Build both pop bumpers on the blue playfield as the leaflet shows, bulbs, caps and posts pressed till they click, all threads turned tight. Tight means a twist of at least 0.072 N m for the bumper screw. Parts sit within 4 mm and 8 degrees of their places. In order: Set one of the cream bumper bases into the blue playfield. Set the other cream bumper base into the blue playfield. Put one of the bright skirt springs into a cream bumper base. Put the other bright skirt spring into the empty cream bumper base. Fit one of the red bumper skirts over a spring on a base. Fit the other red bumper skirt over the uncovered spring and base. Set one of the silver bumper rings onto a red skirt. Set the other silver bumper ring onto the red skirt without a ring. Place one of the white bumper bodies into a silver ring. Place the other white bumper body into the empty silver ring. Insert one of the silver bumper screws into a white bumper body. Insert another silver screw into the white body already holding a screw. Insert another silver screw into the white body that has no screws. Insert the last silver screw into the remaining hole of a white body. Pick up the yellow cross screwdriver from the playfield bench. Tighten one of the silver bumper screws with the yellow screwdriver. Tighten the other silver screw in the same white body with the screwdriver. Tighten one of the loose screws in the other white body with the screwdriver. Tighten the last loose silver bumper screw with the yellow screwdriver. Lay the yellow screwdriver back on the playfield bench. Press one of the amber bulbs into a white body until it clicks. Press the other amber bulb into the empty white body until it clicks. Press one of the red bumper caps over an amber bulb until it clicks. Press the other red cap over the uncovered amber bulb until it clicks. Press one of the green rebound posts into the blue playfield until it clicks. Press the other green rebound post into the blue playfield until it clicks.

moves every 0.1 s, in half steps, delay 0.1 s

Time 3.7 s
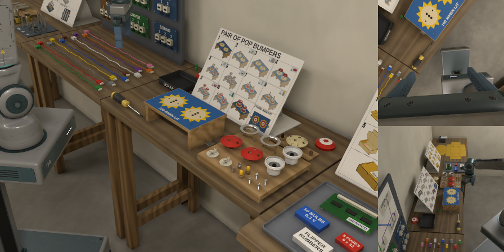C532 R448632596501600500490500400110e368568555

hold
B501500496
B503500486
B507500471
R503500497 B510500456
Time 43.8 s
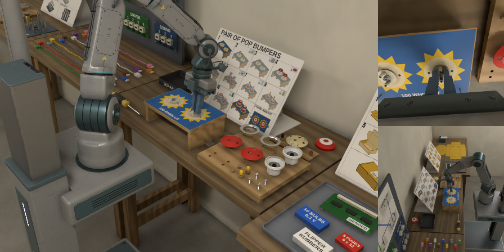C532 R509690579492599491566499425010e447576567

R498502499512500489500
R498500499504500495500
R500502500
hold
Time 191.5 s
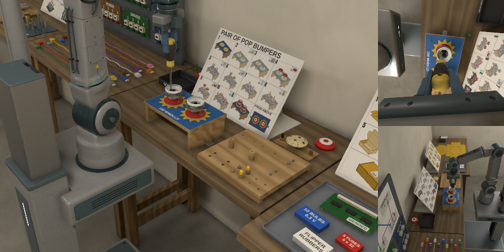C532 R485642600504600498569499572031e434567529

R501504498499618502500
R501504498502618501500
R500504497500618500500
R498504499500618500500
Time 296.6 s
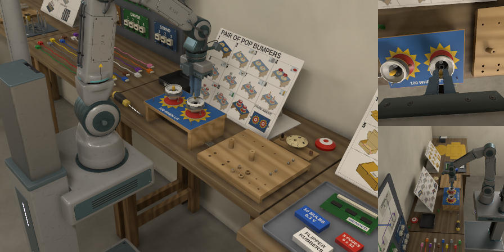C532 R508673579500600500565500424009e445568536

R503508500
R503512500497500500500
R501512498
R501510498
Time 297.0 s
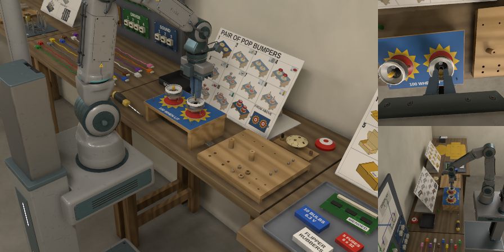C532 R508675579500600500565500424009e446568537

R501510498
R501512498
R500512500
R500510500
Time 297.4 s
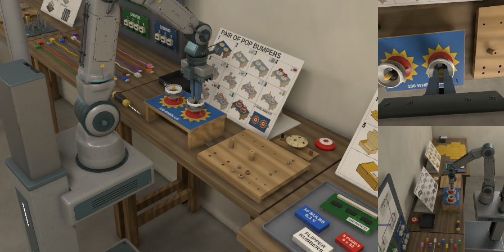C532 R508677579500600499565499424009e448569538

R500510500
R500508500
R500500500
hold
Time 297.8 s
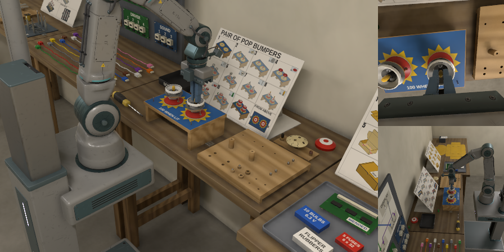C532 R508678579500600499565499424009e448569538

hold
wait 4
R500506500
R500510500
R500514500
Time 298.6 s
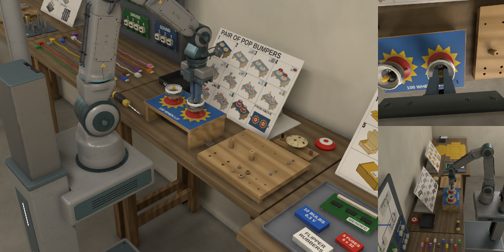C532 R508678579500600499565499424009e448569538

R500520500
R500524500
R500528500
R502502501
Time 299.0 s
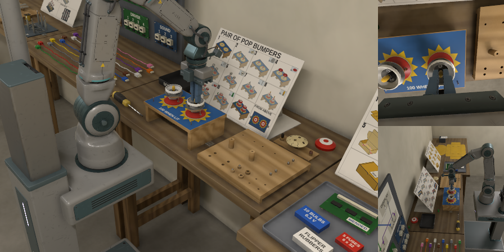C532 R508679579501600500565499424009e449569539

hold
hold
hold
hold
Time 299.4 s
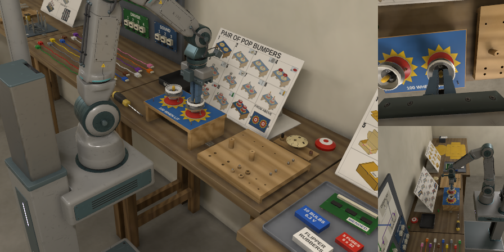C532 R508679579500600499565499424009e449569538

hold
R502500501500500500510
R501500498500500500506
hold
R498488499
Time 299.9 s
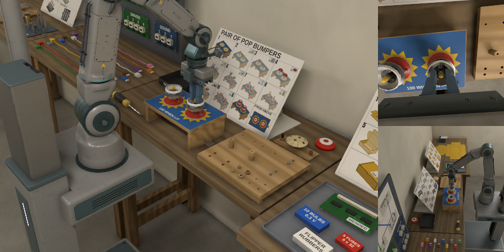C532 R508679579500600499565499424015e449569538

R500466500
R508454499
R522454492501502498500
R548474486
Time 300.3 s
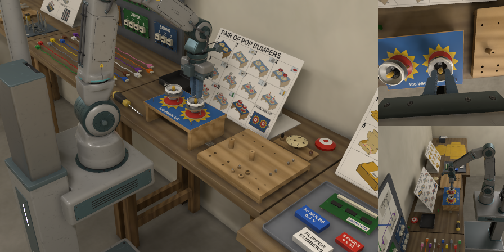C532 R509673579500600499565499424015e446568537

R575502479503504497540
R596522473504506495540
R601528470505506494540
R602528469504506493530
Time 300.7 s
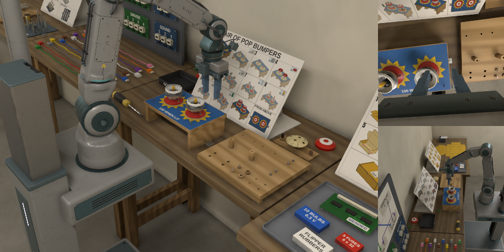C532 R524672575503600501563499422055e453570539

R605526468504504493500
R607526470505504494500
R605528468505506494500
R605528468505506494500
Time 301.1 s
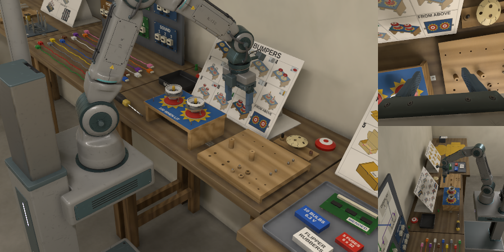C532 R547678567507600504560499420085e469575541

R604528470504506493500
R605526471504506493500
R605526471505506494500
R605526468505506494500
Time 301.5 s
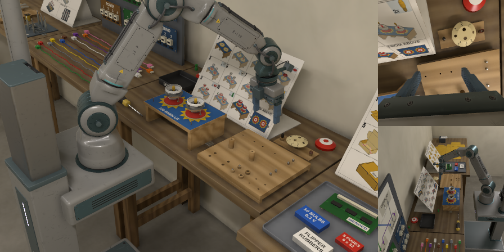C532 R569684561511599507556499417085e486584542

R605528468504504493500
R603526477504504493500
R600526490504504495500
R593522505503504497500
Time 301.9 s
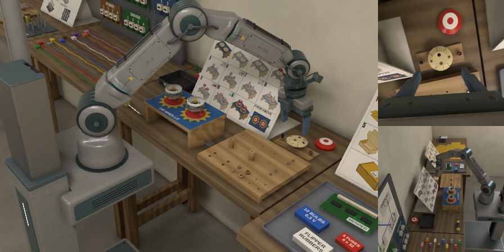C532 R592690554516598509553500415085e502597539

R581520519
R571516528
R566514537500500497500
R563520540
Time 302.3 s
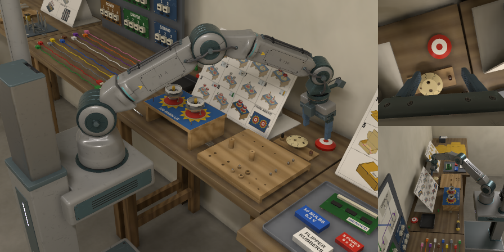C532 R610694557517598510552500414085e515615541

R556526539
R539534528501500498500
R519538511
R506528502
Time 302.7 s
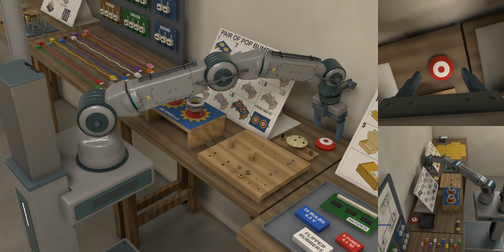C532 R622700564517598510552500414085e524637545

R502512501
hold
hold
hold
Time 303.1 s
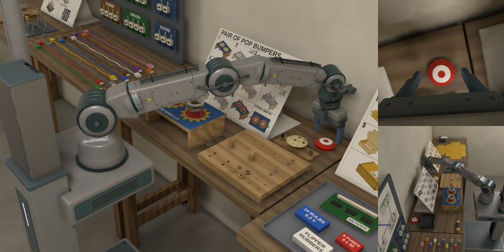C532 R622704565518598511552500414085e525640545

hold
R498512499
R497522497
R497528497
R498526499
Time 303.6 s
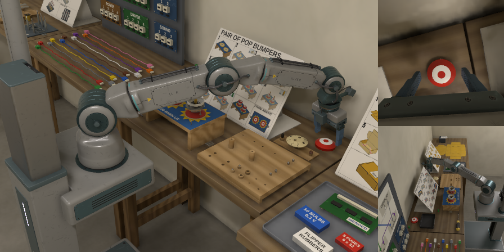C532 R622707564518598511552500414085e525639545

R498524499
R500520500
R500512500
hold
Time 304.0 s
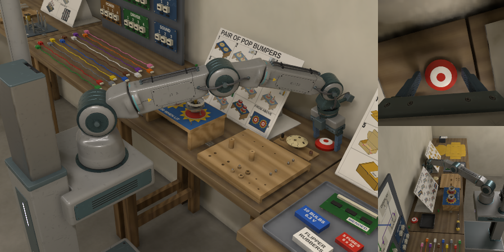C532 R622712564518598511552500414085e525640545

R500500500
R500500500500500500460
R500500500500500500460
R500500500500500500460
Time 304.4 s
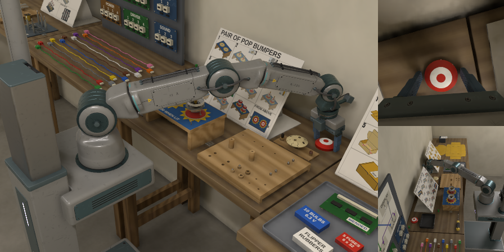C532 R622712564518598511552500414069e525641545

R500500500500500500490
R500492500500500500490
R500476500500500500490
R497452500
R492426501
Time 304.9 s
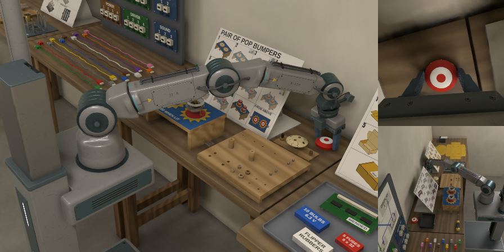C532 R622710564518598511552500414069e525640545

R483408501
R472402502
R456404505500498500500
R444412508
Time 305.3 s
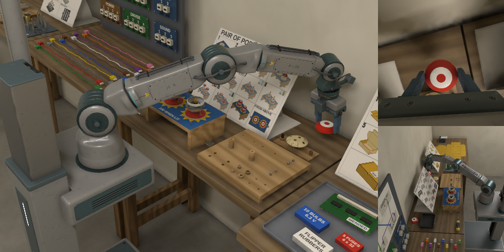C532 R619692565518598511552500414069e521627545

R428424510500496500500
R417438511
R407454511500496503500
R402468511500496503500
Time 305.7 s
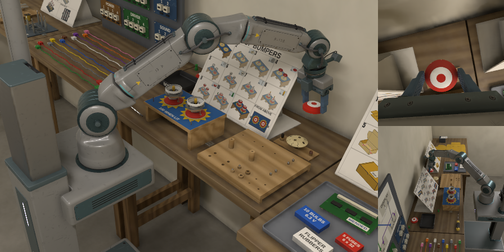C532 R604675567519598511554500416069e507603545

R397482513499494502500
R395490513499494502500
R395496513
R395500513502496501500
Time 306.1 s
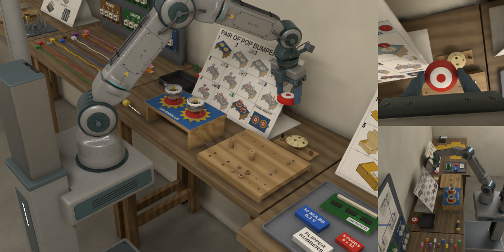C532 R582670570518598512557500418069e489586544

R395500513500494500500
R395500513
R396502515499496502500
R396502515500494503500
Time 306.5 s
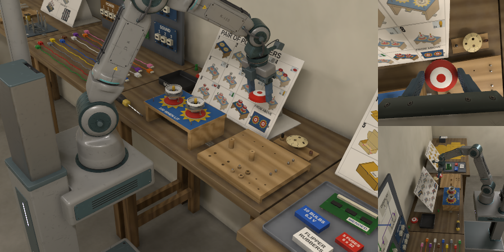C532 R559670573518598512559499419069e472576541

R395500513500494503500
R395500513
R395500513500496500500
R396500515500494500500
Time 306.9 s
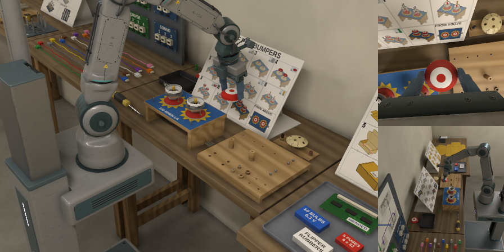C532 R536670576517598513562500422069e455570538

R400500513
R412500512500496500500
R433506509
R461514503500498503500
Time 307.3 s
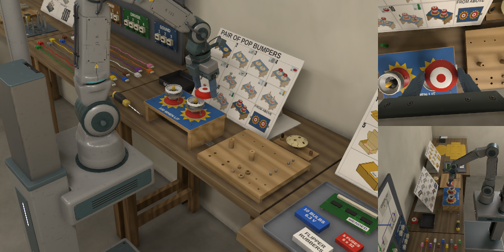C532 R515670579517598514565499424069e439567532

R485516503
R496508502
hold
hold
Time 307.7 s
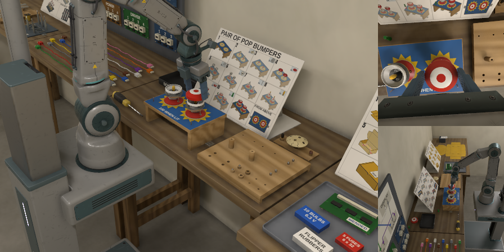C532 R509673580516598514565500424069e437567532

hold
R500502500
R500508500
R500512500
R502512501
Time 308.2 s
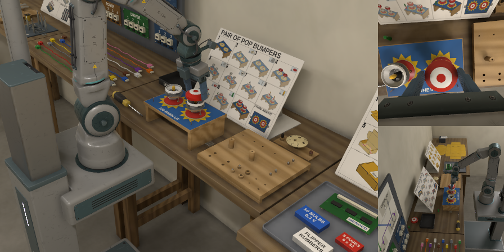C532 R509673580516598514565500424069e437567532

R502510501
R500510500
R498512499
R500512500
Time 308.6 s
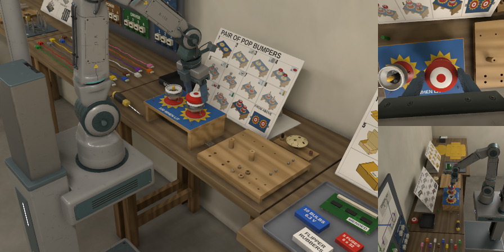C532 R509676580516598514565500424069e439567533

R500512500
R500510500
R500510500
R500516500
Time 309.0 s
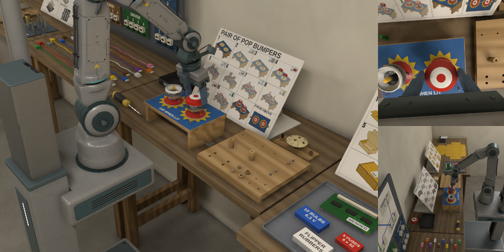C532 R509678580516598514565500424069e440567533

R500520500
R500526500
R502526501
R502500501
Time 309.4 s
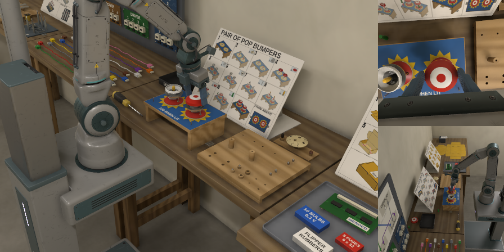C532 R509678580517598514565500424069e440567533

R502500501499500502500
hold
hold
hold
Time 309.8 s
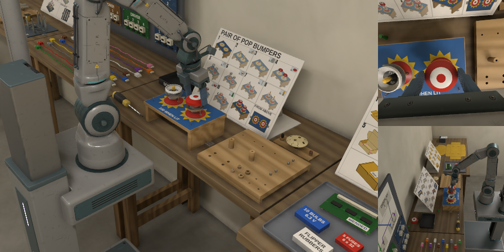C532 R509678580516598514566500425069e440568533

hold
R502500501500500500515
hold
hold
hold
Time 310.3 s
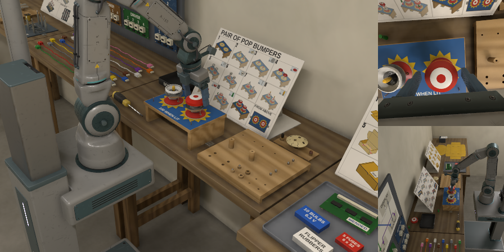C532 R509678580516598514566500425084e440567533

R498492499
R498472499
R500454503
R500446513
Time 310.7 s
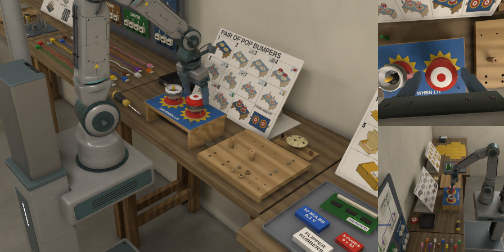C532 R509675580516598514566500425084e439567533

R497456531
R494484560
R490512586500500500503
R490524602
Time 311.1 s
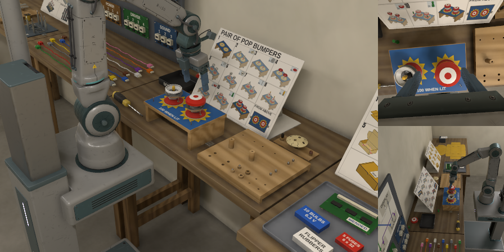C532 R508667587516598514566500425084e437567532

R488526605
R488526607
R488526607
R488526607
